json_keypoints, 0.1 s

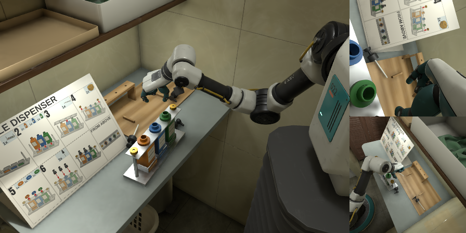R 483 -396 161, 0 -34 -94, 99 10 -4, 32, tips 15 14 124, 15 79 125, 6 44 74, -10 40 66, -21 39 60. Base. Camera 339 487 808, 6 -77 -63, -100 -8 0
{"arm": {"points": [482.7, -354.5, 273.6, 456.6, -398.2, 161.8, 508.4, -393.1, 159.9], "thumb": [15.0, 14.2, 124.3], "index": [15.3, 78.5, 125.5], "middle": [6.0, 43.9, 74.2], "ring": [-9.6, 40.5, 65.7], "little": [-21.2, 38.8, 59.6]}, "base": [0.0, 0.0, 0.000]}

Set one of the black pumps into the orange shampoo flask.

{"arm": {"points": [470.0, -401.5, 250.8, 445.9, -450.5, 141.0, 495.9, -449.6, 141.0], "thumb": [15.0, 14.9, 124.2], "index": [15.3, 77.6, 125.5], "middle": [6.0, 43.4, 74.5], "ring": [-9.6, 40.4, 65.8], "little": [-21.2, 39.8, 59.7]}}
